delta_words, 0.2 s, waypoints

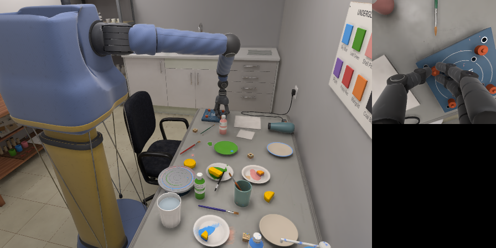R 247 838 1637, 0 100 -1, -72 0 70, 7, tips 0 -16 176, 15 13 177, -15 14 177. Base. Camera 1605, -2 48 88, 100 4 0

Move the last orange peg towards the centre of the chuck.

R left 2 down 14 near 2 close 7t500525487i500481492m500480491 B500500500
